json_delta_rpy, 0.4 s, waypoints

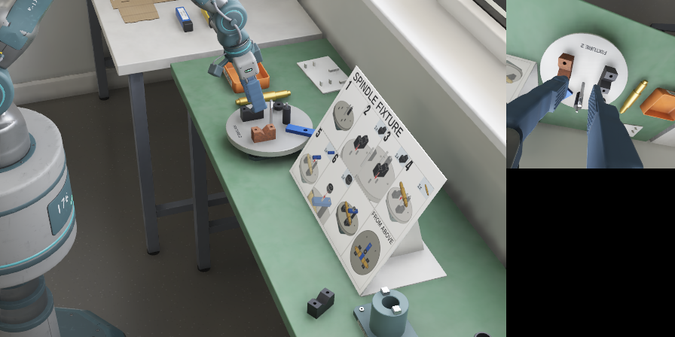R 558 299 131, 22 15 -96, -41 91 4, 35. Base. Camera 756 -1378 1235, -9 78 -62, 99 12 0

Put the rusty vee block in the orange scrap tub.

{"arm": {"position": {"x": 23.1, "y": -33.7, "z": -29.3}, "rotation": {"roll": -0.8, "pitch": -3.2, "yaw": -0.6}, "grip": 0.43}, "base": {"forward": 0.0, "left": 0.2, "turn_left": 0.0}}
